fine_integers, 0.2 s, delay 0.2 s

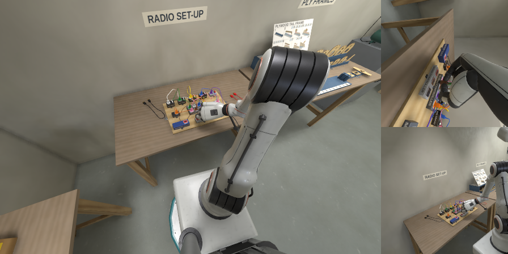R 558 -90 66, 76 3 -65, -3 100 1, 0, tips 24 51 154, 26 79 156, 9 64 89, -15 61 80, -31 59 73. Base. Camera 12 138 715, 57 -14 -81, -25 -97 0
55847,-9019,6612,-241,22750,273,0,2386,5132,15385,2624,7942,15626,937,6367,8898,-1477,6143,8000,-3132,5908,7260,0,0,0

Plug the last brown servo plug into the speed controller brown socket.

55940,-9013,5984,-279,22683,288,0,2736,7302,14226,3045,5772,14334,935,6369,8888,-1466,6160,7978,-3029,5905,7270,10,0,-1
